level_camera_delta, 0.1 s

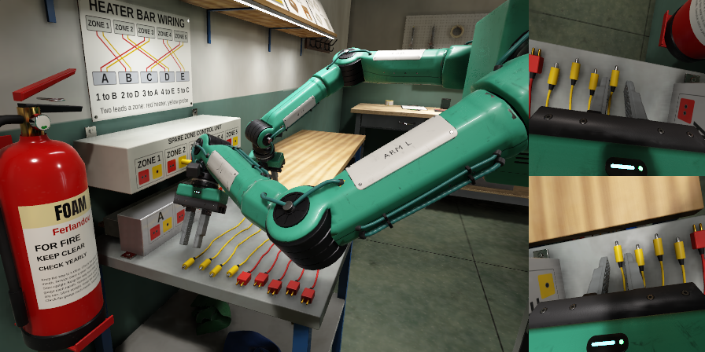R 33 371 1130, 19 86 47, 92 1 -39, 23. L -152 370 686, -18 87 -46, -93 0 37, 23. Base. Camera 424, 1 30 95, 100 -3 0

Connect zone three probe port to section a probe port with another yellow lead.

R501505502499499500500 L500506498500500500500 B500500500
